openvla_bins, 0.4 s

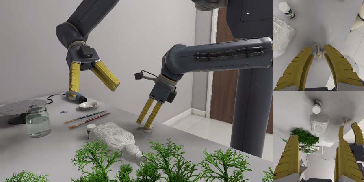R -121 4 516, 44 85 -30, 77 -18 62, 110. L 30 105 604, -42 84 34, 27 -24 93, 34. Camera 281, -3 -97 -24

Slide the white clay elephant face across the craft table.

128 128 128 128 128 128 255 128 134 130 128 128 128 77
